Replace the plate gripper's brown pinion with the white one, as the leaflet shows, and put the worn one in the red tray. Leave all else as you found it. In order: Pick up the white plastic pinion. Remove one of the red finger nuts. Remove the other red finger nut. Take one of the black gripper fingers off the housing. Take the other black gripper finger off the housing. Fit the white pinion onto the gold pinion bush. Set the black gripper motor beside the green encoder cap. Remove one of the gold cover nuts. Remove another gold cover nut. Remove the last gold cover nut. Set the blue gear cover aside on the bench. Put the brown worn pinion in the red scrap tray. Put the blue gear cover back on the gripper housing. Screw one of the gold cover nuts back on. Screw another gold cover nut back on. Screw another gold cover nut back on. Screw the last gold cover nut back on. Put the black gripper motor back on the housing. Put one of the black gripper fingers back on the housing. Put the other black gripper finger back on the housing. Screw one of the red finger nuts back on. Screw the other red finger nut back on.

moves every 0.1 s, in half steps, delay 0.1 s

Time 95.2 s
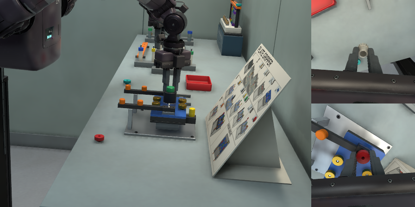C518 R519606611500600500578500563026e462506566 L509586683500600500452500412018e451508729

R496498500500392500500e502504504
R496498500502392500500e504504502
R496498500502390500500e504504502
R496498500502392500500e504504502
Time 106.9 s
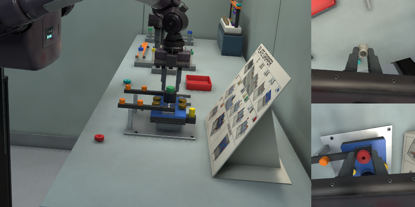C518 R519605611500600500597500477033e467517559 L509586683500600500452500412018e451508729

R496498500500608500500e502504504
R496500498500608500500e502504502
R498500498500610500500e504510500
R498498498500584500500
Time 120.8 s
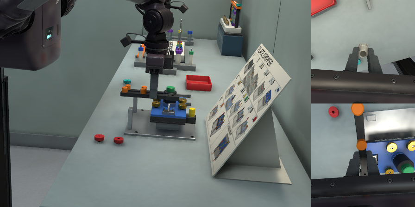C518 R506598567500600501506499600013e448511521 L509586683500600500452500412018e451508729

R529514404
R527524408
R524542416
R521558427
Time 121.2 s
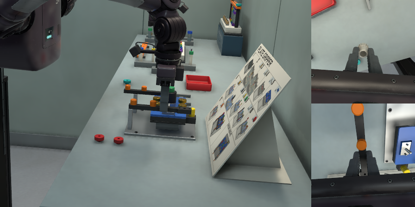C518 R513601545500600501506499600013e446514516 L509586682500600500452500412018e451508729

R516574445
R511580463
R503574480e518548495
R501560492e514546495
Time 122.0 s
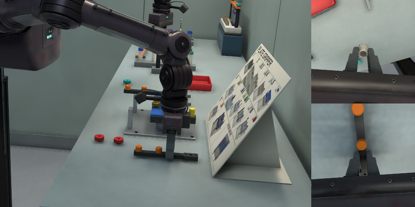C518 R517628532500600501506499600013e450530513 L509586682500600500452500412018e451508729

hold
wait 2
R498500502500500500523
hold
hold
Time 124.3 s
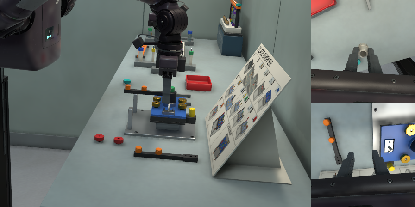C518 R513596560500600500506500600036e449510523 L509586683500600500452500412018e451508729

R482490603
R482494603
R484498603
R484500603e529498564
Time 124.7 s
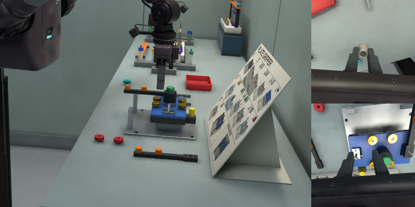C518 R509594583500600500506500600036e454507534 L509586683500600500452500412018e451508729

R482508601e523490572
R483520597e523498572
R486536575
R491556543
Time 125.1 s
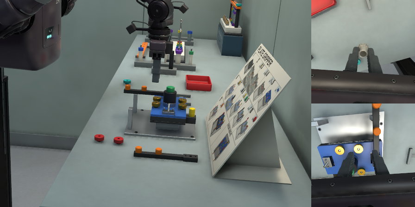C518 R506596606500600500506500600036e460506549 L509586683500600500452500412018e452508729

R495560516
R498548502
R498528498e514526503
R496510498
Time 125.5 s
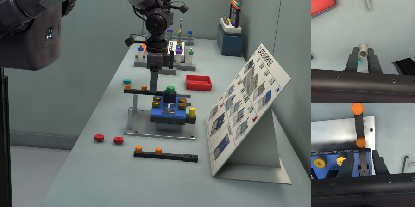C518 R505608612500600500506500600036e464512554 L509586683500600500452500412018e452508729

hold
hold
hold
R498498498500500500464
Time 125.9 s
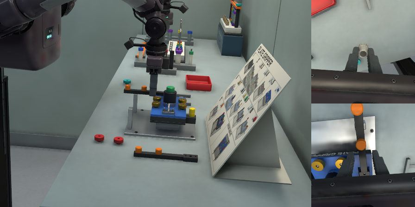C518 R505609612500600500506500600036e465514553 L509586683500600500452500412018e451508729

hold
hold
hold
hold
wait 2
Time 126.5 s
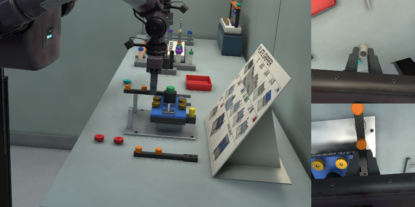C518 R505609612500600500506500600014e465514553 L509586683500600500452500412018e451508729

hold
R498492498
R498480498
R496462498
R496448496
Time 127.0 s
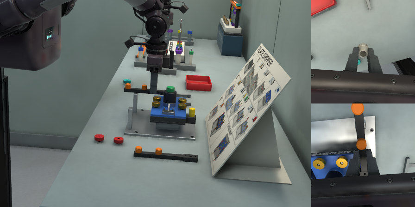C518 R505608612500600500506500600013e465513553 L509586683500600500452500412018e451508729

R494444477
R488448447
R482460418
R479478404
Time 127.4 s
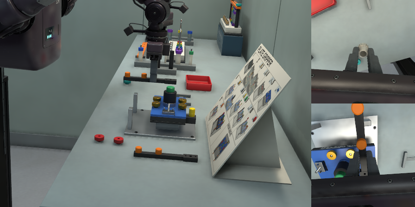C518 R504596607500600500506500600013e460507548 L509586683500600500452500412018e451508729

R478490398e461492429
R478496398e457494433
R479498400
R479502400
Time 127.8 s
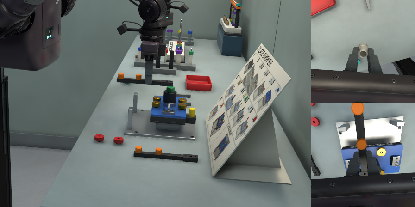C518 R500594585500600501506499600013e451505530 L509586682500600500452500412018e452508729

R478506398
R478508398
R477512400e454514450
R479516402e453514454
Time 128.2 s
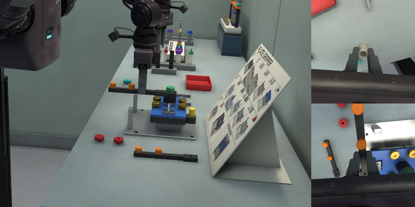C518 R496595563500600501506499600013e440508515 L509586683500600500452500412017e451508729

R481524404e459522459
R481530404e461528461
R481540410e467532465
R482552416e472532470
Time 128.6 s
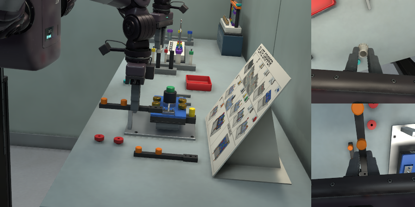C518 R492600541500600501506499600013e429513505 L509586683500600500452500412017e452508729

R485566431e482536475
R488576447e492552475
R491576465e502560480
R495568484e511552489
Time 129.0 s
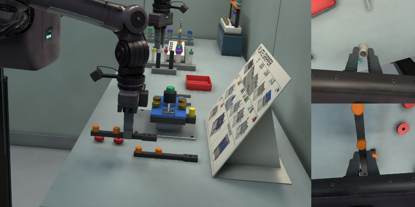C518 R489615525500600501506499600013e424522498 L509586682500600500452500412017e452508729

R498552496e512534495
R498534502e512524499
R498518502
hold
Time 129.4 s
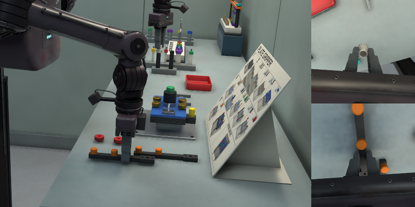C518 R489627523500600500506500600013e426531496 L509586682500600500452500412017e452508729

hold
hold
R498498500
hold
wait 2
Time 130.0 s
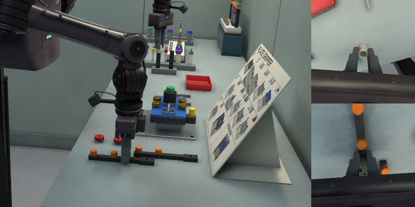C518 R489628523500600500506500600013e426531496 L509586682500600500452500412017e452508729

R498500502500500500523
hold
hold
hold
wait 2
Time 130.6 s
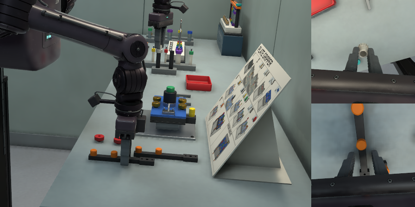C518 R489628523499600500506500600036e426531496 L509586682500600500452500412017e452508729

R498496500
R498476500
R498454502500500498500
R498462502
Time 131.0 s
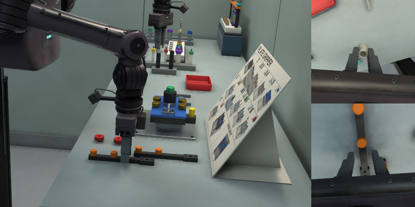C518 R489625523500600500506500600036e425531496 L509586682500600500452500412017e452508729

R498484500
R498496500
hold
hold
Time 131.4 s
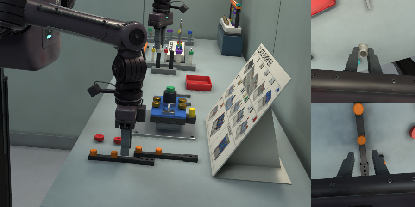C518 R489621523500600501506499600036e424530496 L509586682500600500452500412017e452508729

hold
R498498502
hold
hold
R498500502
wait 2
R500470504500500500520
R501438508
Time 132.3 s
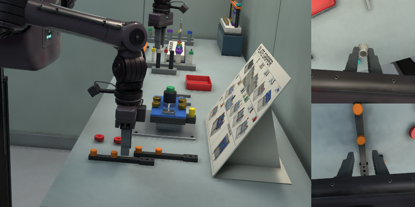C518 R489621523500600501506499600036e424530496 L509586682500600500452500412017e452508729

R508420525
R515416543e526450526
R523424562e539432541
R530436576e550430554
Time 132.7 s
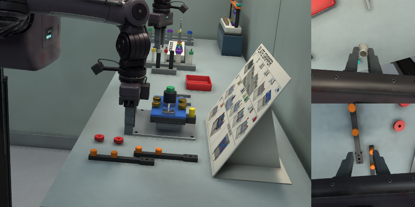C518 R491606528500600501506499600046e425523498 L509586682500600500452500412017e452508729

R536452587e558444558
R537464593500500500500e559452563
R537474595e559458569
R539480597e561472571
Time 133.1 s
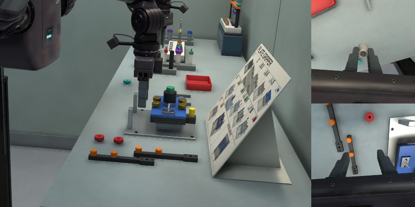C518 R499595547500600500506500600056e436510510 L509586683500600500452500412017e452508729

R539488597e563488571
R539494597e561496573
R541496597
R539500597
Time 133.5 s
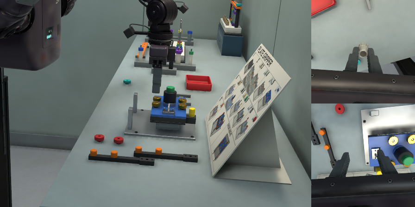C518 R508592569500600500506500600056e448505526 L509586683500600500452500412017e451508729

R537508595
R536518587
R522542556
R507562519
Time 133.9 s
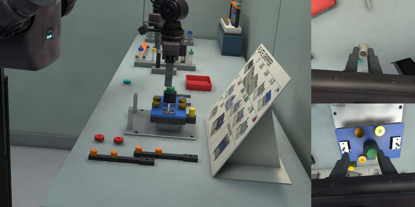C518 R517594590500600500506500600056e459508544 L509586683500600500452500412017e451508729

R500558498
R496542496
R496520498
hold
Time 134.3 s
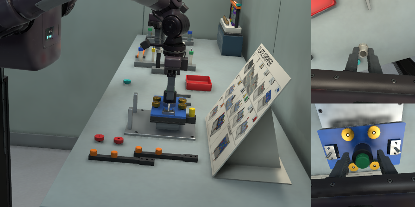C518 R518606593500600500506500600056e463514545 L509586682500600500452500412017e451508729

hold
hold
hold
hold
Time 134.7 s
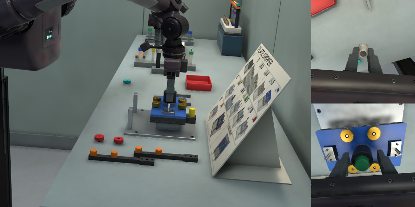C518 R518606593500600500506500600056e463515545 L509586683500600500452500412017e451508729

R496500496
hold
hold
R498498498
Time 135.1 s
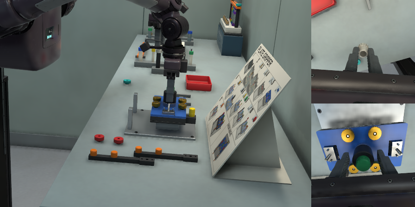C518 R518606593500600500506500600056e463515545 L509586683500600500452500412017e451508729

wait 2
R498500498500500500460
R496500498500500500460
R496498498500500500460
R498498498500500500460
R498498498500500500490
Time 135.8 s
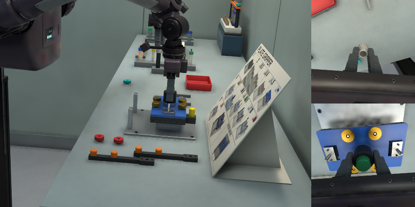C518 R518607593500600500506500600039e463515545 L509586683500600500452500412017e451508729

R498498498500500500490
R498490498500500498490
R498478498
R501470488e494482506
R506468472
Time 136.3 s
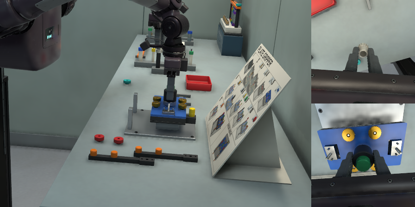C518 R518605593500600500506500600039e463514545 L509586683500600500452500412017e451508729

R514474451
R521482427
R527490412
R531494406
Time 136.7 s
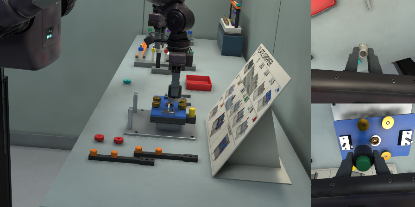C518 R522599583500600500506500600039e460511541 L509586683500600500452500412017e451508729

R531498406
R529502408
R529510408
R529522412
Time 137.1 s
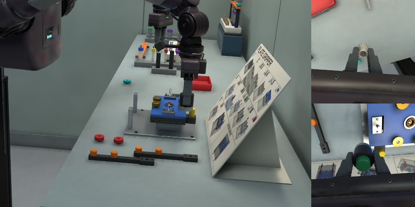C518 R529599562500600500506500600039e459512537 L509586683500600500452500412017e451508729

R521544435
R508572471e523554494
R498580494e523562492
R496568500e517554493
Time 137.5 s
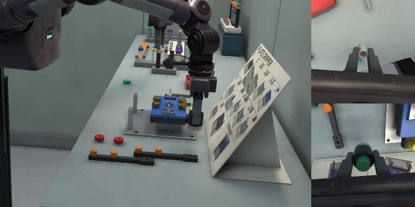C518 R535610548500600500506500600039e462520535 L509586683500600500452500412017e451508729

R496548500
R496532502
R496518502500500500500
hold
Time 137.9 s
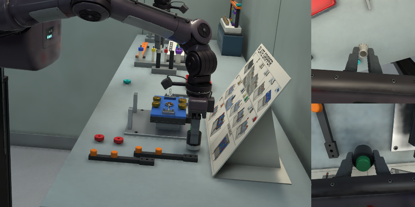C518 R534622548500600500506500600039e464528533 L509586683500600500452500412017e451508729

hold
hold
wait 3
R496498502
hold
